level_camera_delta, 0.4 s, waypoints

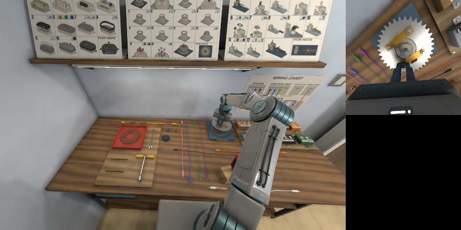R 341 656 640, 1 100 0, 83 -1 -56, 12. Base. Head 2 41. Camera 761, 0 66 75, 100 0 0

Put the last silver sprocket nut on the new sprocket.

R500502500500533500488 B500500500
